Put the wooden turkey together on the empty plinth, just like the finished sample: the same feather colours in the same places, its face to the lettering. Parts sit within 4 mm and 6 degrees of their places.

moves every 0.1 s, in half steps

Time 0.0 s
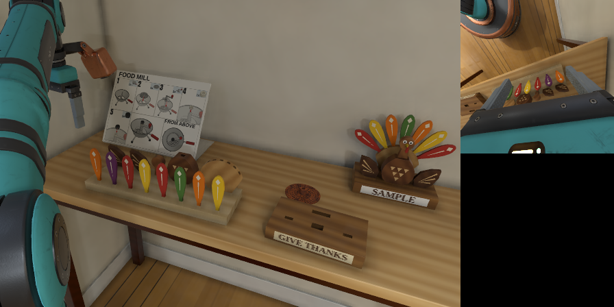C528 R403579427500600500411500546110

R501498497
E504510
E515535
E530568
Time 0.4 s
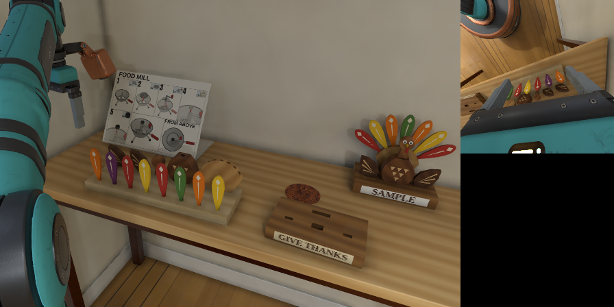C528 R402579427500600500411500546110

E543599
E550616
E550615
E541594
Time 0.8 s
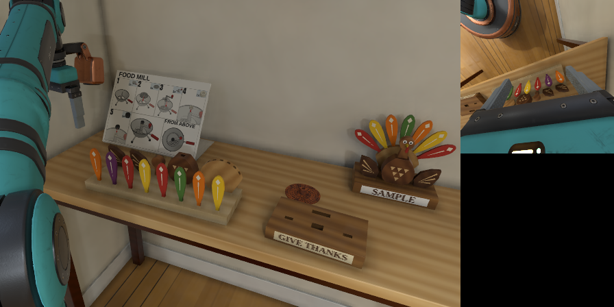C528 R402579427500600500411500546110

E526560
hold
hold
hold
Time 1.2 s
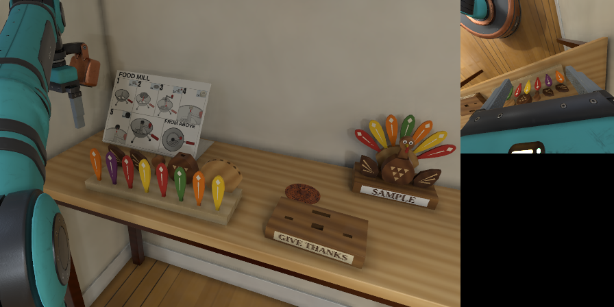C528 R402579427500600500411500546110

hold
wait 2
R517498502500492500460
R539502509500480500460
R570506522500466500460
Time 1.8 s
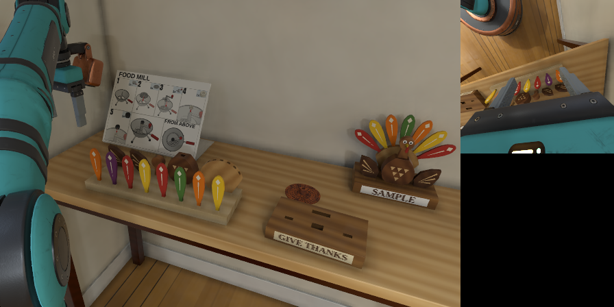C528 R406579428500600500409500541076

R594512531500452500460
R619516542502440499471
R634522548502430499500
R643526551502426500500
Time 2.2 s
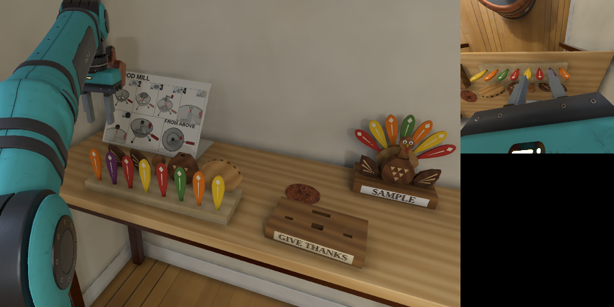C528 R425582436499600500400499507040

R647530550500424500500
R649534550500422498500
R650536550500420498500
R649540548500420498500
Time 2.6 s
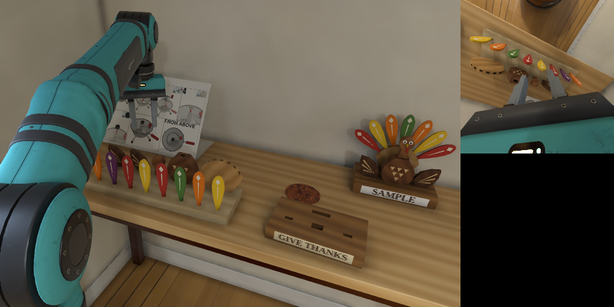C528 R450588445499600500407499463040

R649542546501422498500
R648548543503422499500
R647552544501424498500
R643560541501426498500
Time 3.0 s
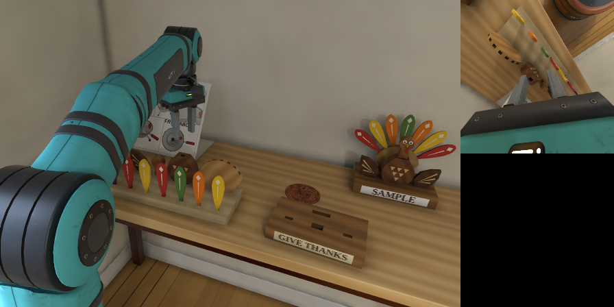C528 R474596452499600500433500426040

R638566540501430499500
R622574535502438499500
R601576529501450497500
R570572519501466497500
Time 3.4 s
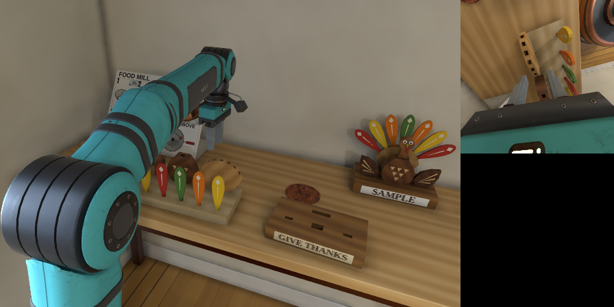C528 R494609458499600500461500408040

R543564512499478498500
R519542503
hold
hold
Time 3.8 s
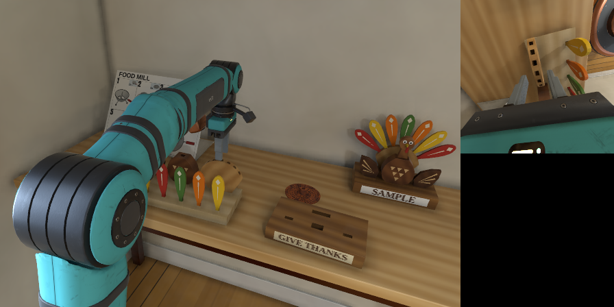C528 R497616460500600500468500405040

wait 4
R501496496
hold
hold
R501514497
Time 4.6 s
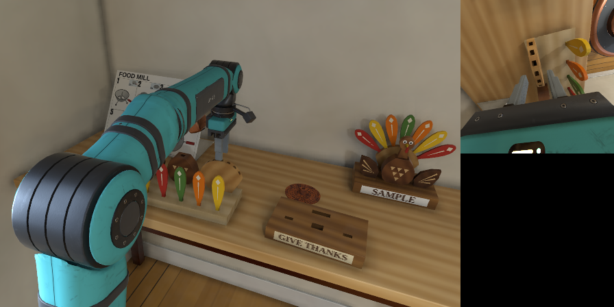C528 R497616459500600500468500405040

R501534497
R501552497
R499558498
R499550496
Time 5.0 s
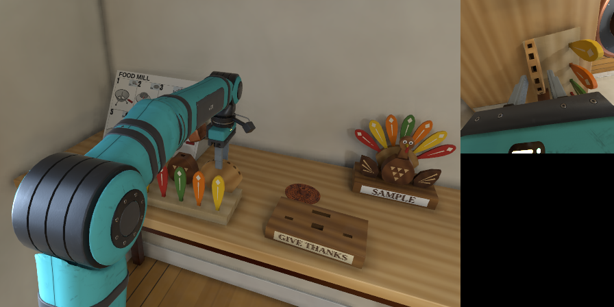C528 R498624459500600500468500405040

R499538498
R499522498
hold
hold
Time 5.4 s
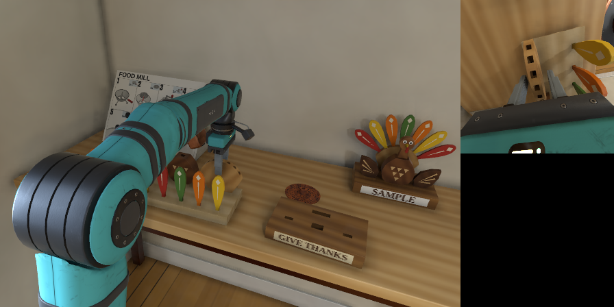C528 R497629459500600500468500405040

hold
hold
R501498497500500500460
hold
hold
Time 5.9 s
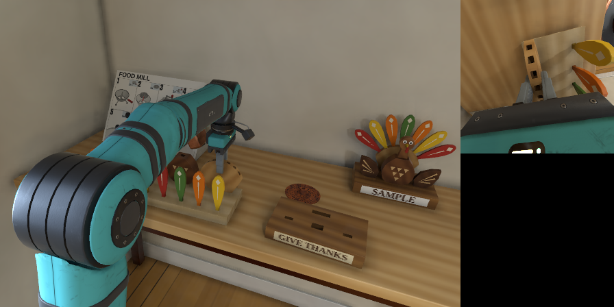C528 R498629459500600500468500405018

hold
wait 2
R499492496
R499484498
R499470498
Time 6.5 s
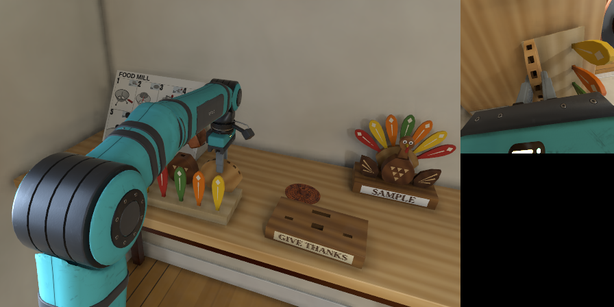C528 R498628459500600500468500405018

R499458498
R501450497
R501448496
R501456497
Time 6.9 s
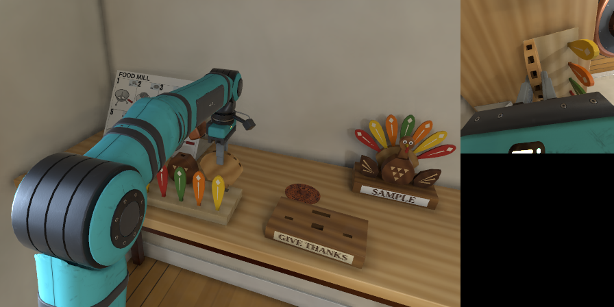C528 R498620459500600500468500405018

hold
hold
hold
hold
R504476494
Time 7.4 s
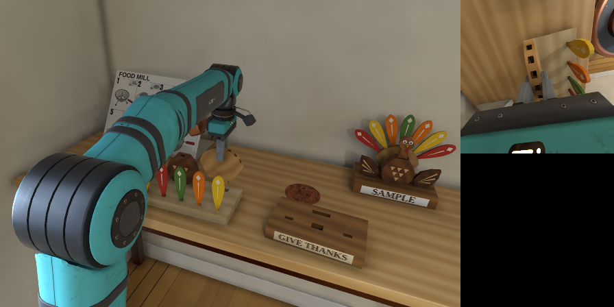C528 R498618459500600500468500405018

R514456491
R537432483502502499500
R563420474500504500500
R591418463
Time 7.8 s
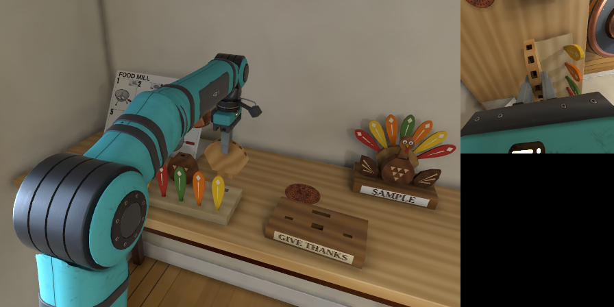C528 R502609457500600500467500406018

R613424452500504500500
R626438442500504500500
R633454437500506500500
R636468435
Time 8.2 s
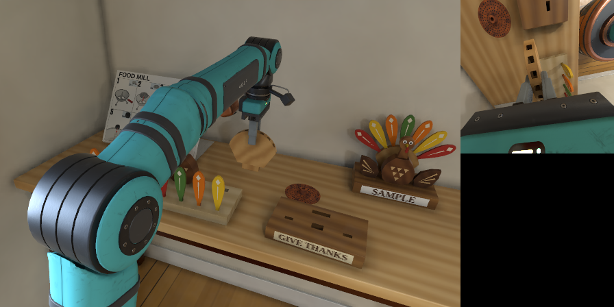C528 R522598449499600500465500406018

R638480435499504498500
R638494436499504498500
R639508437499506498500
R636522442
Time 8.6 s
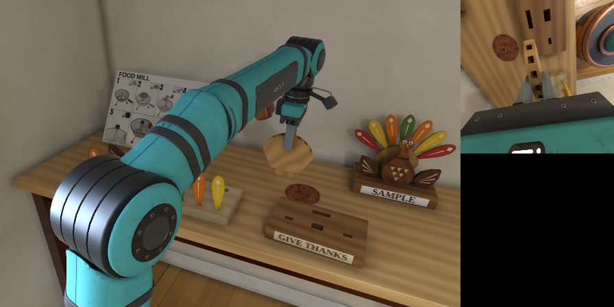C528 R545597439499600500462500407018

R631534445499504498500
R612548451
R591558459499504498500
R562560472
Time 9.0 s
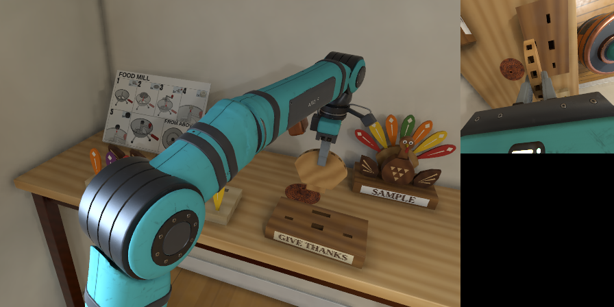C528 R565604431499600500460500408018

R536554482
R516538491
hold
hold
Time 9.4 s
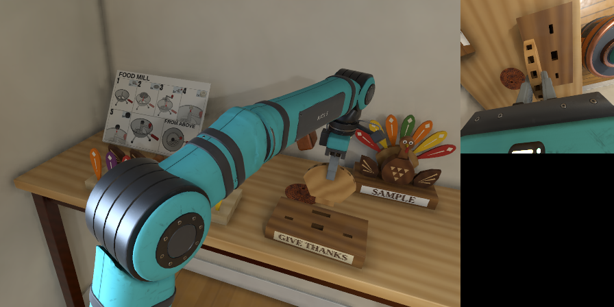C528 R570612429500600500460500408018

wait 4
R496496502
hold
hold
hold
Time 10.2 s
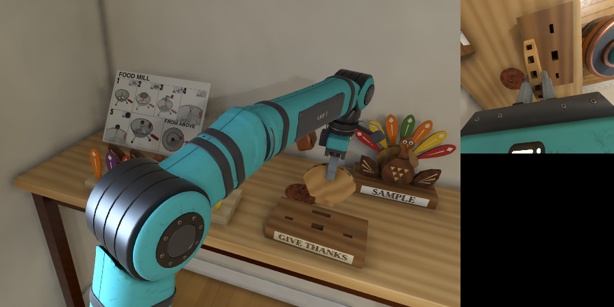C528 R570612429500600500460500408018

R497508499
R495520498
R495530498
R495530498
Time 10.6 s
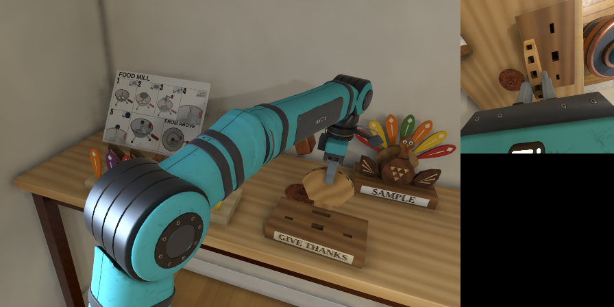C528 R570616429500600500460500408018

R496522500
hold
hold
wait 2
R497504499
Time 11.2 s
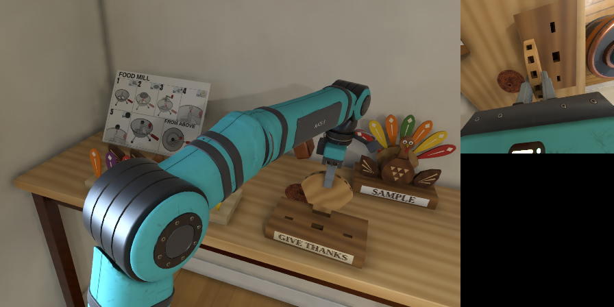C528 R569618429500600500460500408018

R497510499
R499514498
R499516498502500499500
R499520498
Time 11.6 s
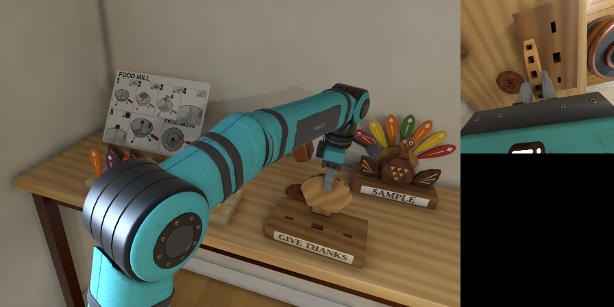C528 R570621429500600500460500408018

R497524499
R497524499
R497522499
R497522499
